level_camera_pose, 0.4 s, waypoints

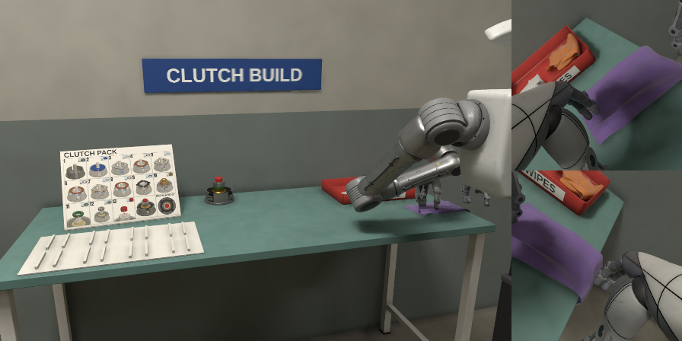R 881 516 1502, 4 98 -19, -18 20 96, 83, tips 11 1 134, 25 100 135, 7 101 135, -11 44 72. L 680 516 1467, 5 98 -19, 16 -20 -97, 83, tips 11 -1 134, 25 -100 135, 7 -100 135, -11 -44 71. Base. Camera 564, 0 25 97, 100 0 0
R720629625504598481482520596083t500500500i500500500m500500500r500500500 L670629617505598481516480403083t500500500i500500500m500500500r500500500 B500500500

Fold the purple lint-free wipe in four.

R729623636500599487451511586083t500501500m500500499 L674621622501599484487484402083
